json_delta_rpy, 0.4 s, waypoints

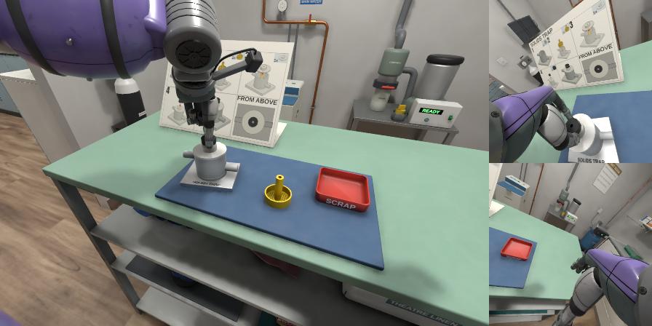R 388 -161 217, 0 0 -100, 91 -42 0, 96, tips 15 -12 123, 21 106 124, 4 106 125, -13 107 122. L 555 259 114, 0 -1 -100, -79 -62 0, 14, tips 14 -26 124, 16 -67 125, 6 -44 65, -10 -41 58. Head 22 34. Camera 204 33 325, 77 31 -56, 38 -93 0

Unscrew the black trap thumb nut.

{"right": {"position": {"x": 0.3, "y": -0.1, "z": 0.0}}, "left": {"position": {"x": 0.7, "y": -0.7, "z": 0.0}, "rotation": {"roll": 0.5, "pitch": 0.1, "yaw": 16.8}, "grip": 0.16, "thumb": {"thumb_x": -0.2, "thumb_y": 1.3, "thumb_z": 0.0}, "index": {"index_x": 0.0, "index_y": -1.2, "index_z": 0.1}, "middle": {"middle_x": 0.0, "middle_y": 0.0, "middle_z": 0.6}}}
